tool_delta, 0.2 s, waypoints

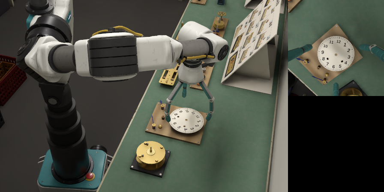R 146 907 909, 0 100 0, 5 0 -100, 135, tips 0 -74 199, 64 37 200, -64 37 200. Camera 983, 0 68 73, 100 0 0

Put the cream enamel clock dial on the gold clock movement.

R502499546500500500501t500500500i500500500m500500500
